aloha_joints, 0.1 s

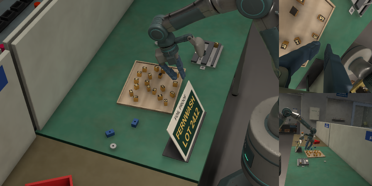R joints 22 25 103 -7 72 -106, 434 -194 82, -36 1 -93, -93 4 36, 17. Torso joints 39. Base. Camera 547 1064 1225, 3 -71 -70, -100 -2 -3
[0.382, 0.440, 1.795, -0.127, 1.252, -1.852, 0.19, 0.039, 0.000, 0.000, 0.000]

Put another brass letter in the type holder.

[0.263, 0.490, 1.729, -0.102, 1.292, -1.801, 0.19, 0.039, 0.000, 0.000, 0.000]
